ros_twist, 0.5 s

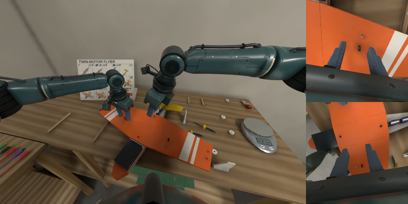R 425 0 211, 16 24 -96, 85 -52 1, 35. L 494 146 105, 1 -1 -100, 54 84 -1, 45. Base. Head 0 38. Camera 116 0 494, 79 0 -62, 0 -100 0

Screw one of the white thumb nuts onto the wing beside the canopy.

right_twist: {linear: {x: 0.071, y: -0.202, z: -0.055}, angular: {x: -0.08, y: 0.10, z: -0.63}}
right_gripper: {position: 0.042}
left_twist: {linear: {x: -0.106, y: 0.126, z: 0.111}, angular: {x: 0.00, y: 0.01, z: 0.15}}
left_gripper: {position: 0.045}
cmd_vel: {linear: {x: 0.000, y: 0.000}, angular: {z: 0.000}}
head: {pan: 0.00, tilt: 0.00}
